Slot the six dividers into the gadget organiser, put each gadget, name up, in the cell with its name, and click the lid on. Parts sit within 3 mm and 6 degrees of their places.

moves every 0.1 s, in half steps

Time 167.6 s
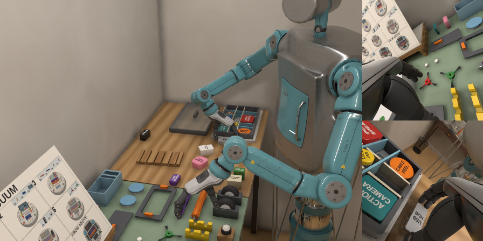C526 R543716657500600500594500467060t515509624i524585625m507584625e573649699 L507690500500600500598500521096t515512623i521394624m504394625e597668488

Rt500504500i500495500m500495500
Rt500504500i500495500m500495500
Rt500501500i500499500m500499500
Rt500506500i499499500m500499500
Rt501511499i499497499m500497499
Rt501512499m500496499
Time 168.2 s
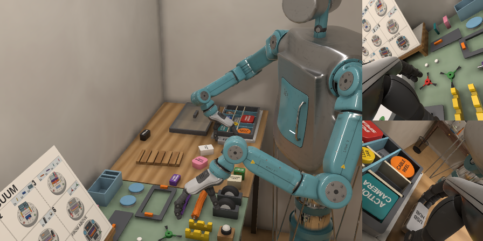C526 R543716657500600500594500467055t515512624i524582625m507582625e573649699 L507690500500600500598500521096t515512623i521394624m504394625e597668488

Ri500494499m500494499
R500488500i500493500
R500472500t500510499
R500458500t500511499
R503450503
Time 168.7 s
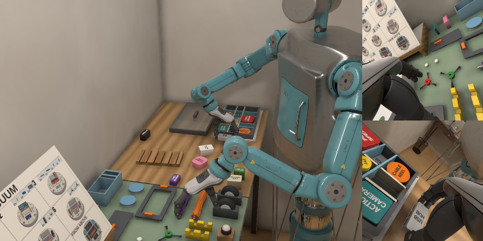C526 R543711657500600500594500467054t515512624i524581625m507581625e573646700 L507690500500600500598500521096t515512623i521394624m504394625e597668488

R518450520500498500500
R539454542500496500500
R558470560500496500500
R566486569500496500500
R570494572499496498500
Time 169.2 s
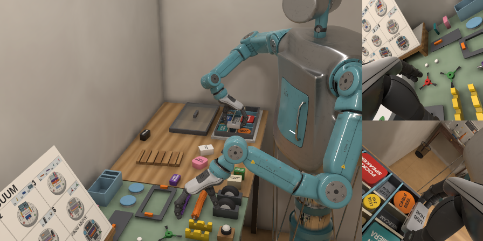C526 R556702670499600500595501469054t515512624i524581625m507581625e578625712 L507690500500600500598500521096t515512623i521394624m504394625e597668488

R565498567499494498500
R555500559
R545502552500496500500
R536508541
R528514529
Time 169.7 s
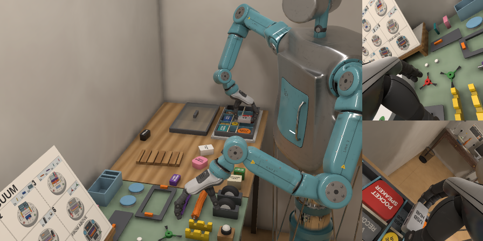C526 R568703683499600500596500473054t515512624i524581625m507581625e570595711 L507690500500600500598500521096t515512623i521394624m504394625e597668488

R516512517
R505506506
hold
hold
R500508500497502499500
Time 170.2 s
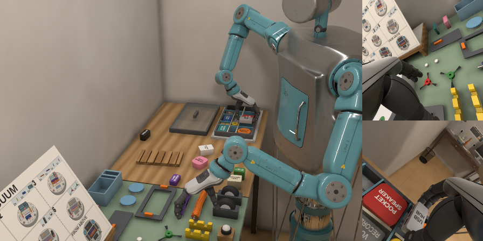C526 R570704685500600500596500473054t515512624i524581625m507581625e570595711 L507690500500600500598500521096t515512623i521394624m504394625e597668488

R502516499495502498500
R503518501496502500500
R502514499
R500510500
R500510500
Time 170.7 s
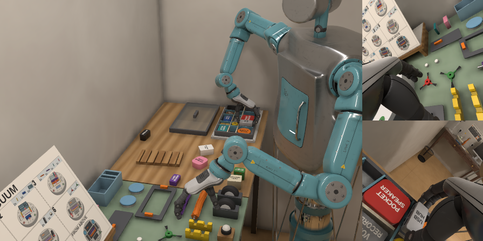C526 R570708685500600497596499471054t515512624i524581625m507581625e572600712 L507690500500600500598500521096t515512623i521394624m504394625e597668488

hold
hold
hold
Rt500506500i500497500m500497500
Rt500501500i500499500m500499500
Rt500499500i500501500m500501500
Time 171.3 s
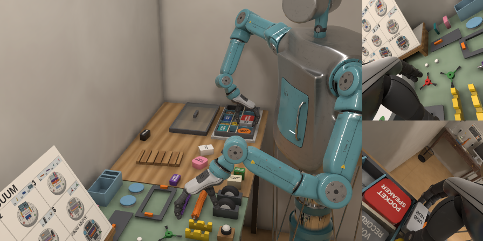C526 R570709685500600497596499472056t515510624i524581625m507582625e572601713 L507690500500600500598500521096t515512623i521394624m504394625e597668488

Rt500499500i500502500m500502500
Rt500498500i500503500m500503500
Rt500497500i500503500m500503500
Rt500495500i500505500m500505500
Rt500497500
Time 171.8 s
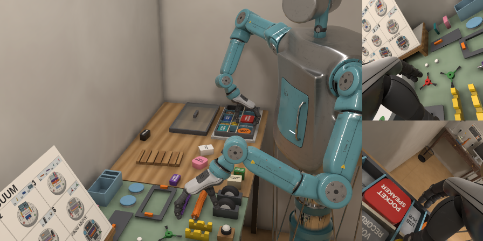C526 R570709685500600497596499472065t515506624i524587625m507587625e572601713 L507690500500600500598500521096t515512623i521394624m504394625e597668488

hold
hold
R497488493500502500500
R488466483500506500500
R474458468500514500500
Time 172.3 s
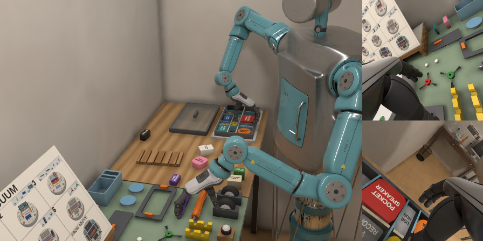C526 R568704682500600498595499468067t515506624i524588625m507588625e571598712 L507690500500600500598500521096t515512623i521394624m504394625e597668488

R458470446500524500500
R443486427499534498500
R434496418499540498500
R431500415500542500500
R430500413501542502500
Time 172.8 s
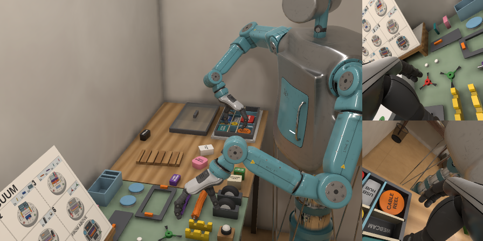C526 R554701665500600497582499443067t515506624i524588625m507588625e578616714 L507690500500600500598500521096t515512623i521394624m504394625e597668488

R428500410501542502500
R427500408500542500500
R428502410500542500500
R429500411500542500500
R431500411500542500500
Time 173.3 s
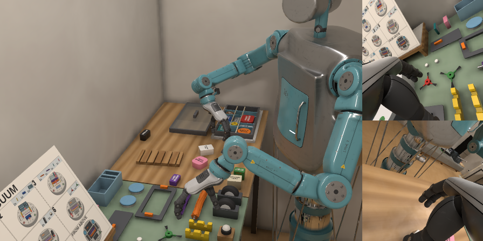C526 R533701639499600499552499414067t515506624i524588625m507588625e574644702 L507690500500600500598500521096t515512623i521394624m504394625e597668488

R429500411500542500500
R429500411501542502500
R429500411501544502500
R429500411500544500500
R432500412500542500500
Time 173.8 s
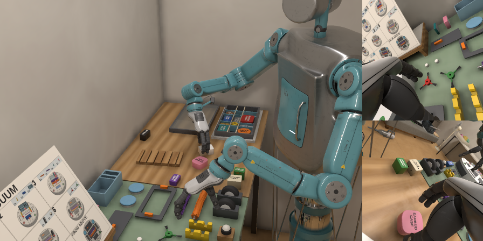C526 R514701615500600500515500401067t515506624i524588625m507588625e562656686 L507690500500600500598500521096t515512623i521394624m504394625e597668488

R432500412501542502500
R429502411501542502500
R429502411498542501500
R430502413498542501500
R437506423501538502500
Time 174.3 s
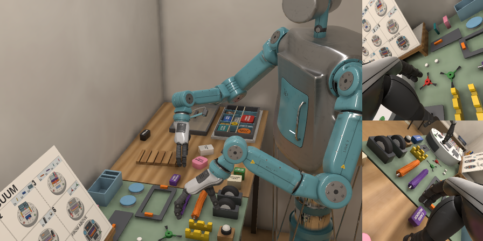C526 R496701592501600500478500403067t515506624i524588625m507588625e551662665 L507690500500600500598500521096t515512623i521394624m504394625e597668488

R447516436501534502500
R462528456499524503500
R480542476499512503500
R492538493
R498522501
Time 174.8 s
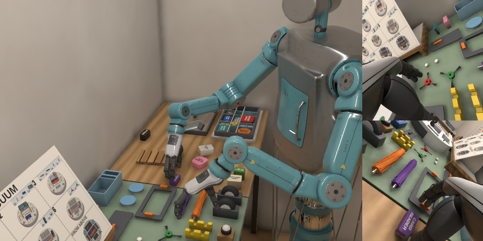C526 R489709583500600500464500407067t515506624i524588625m507588625e549663653 L507690500500600500598500521096t515512623i521394624m504394625e597668488

R501506502500500500500
hold
hold
R498512501t500506500i500495500m499495500
R498522501
R500528500i500495500m500495500
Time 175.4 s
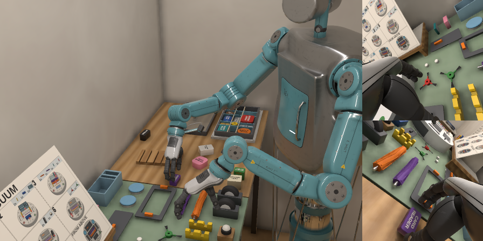C526 R489711583500600500464500407060t515510624i524584625m506585625e549664653 L507690500500600500598500521096t515512623i521394624m504394625e597668488

R500526500t500505500i500495500m500495500
R501524502500502500500i500495500m500495500
R501520502t500504500i500495500m500495500
Rt500504500i500495500m500495500
Rt500499500i500495500m500495500
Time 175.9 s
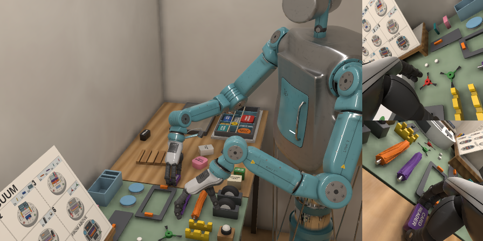C526 R489716583500600500463500407049t515514624i524578626m506578625e550665652 L507690500500600500598500521096t515512623i521394624m504394625e597668488

R500502500t500502500i499499500m500499500
Rt501507499i499498499m500499499
Rt501513499i499497499m500498499
R500498500m500497499
R500482500i500494500m500495499
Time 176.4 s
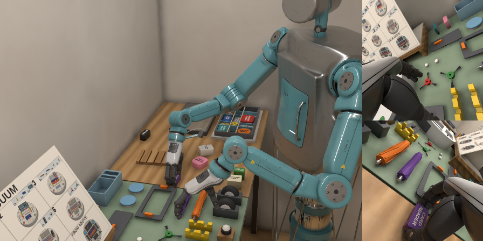C526 R489717583500600500463500407047t515515624i524577625m506578625e550665652 L507690500500600500598500521096t515512623i521394624m504394625e597668488

R500464500m500494499
R500448504500504500500
R500442515500510500500
R502448548500528500500
R505462583500544500500
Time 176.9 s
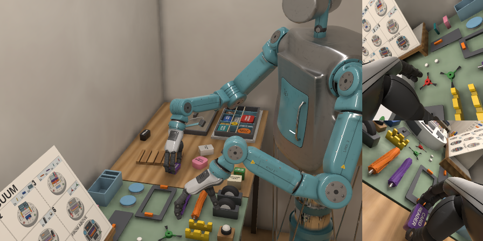C526 R489704588500600500454500411046t515515625i524577626m507577625e551664658 L507690500500600500598500521096t515512623i521394624m504394625e597668488

R508478604500554500500
R507492609500556500500
R510500610500556500500e564512559
R513500611500556500500
R517500611500556500500
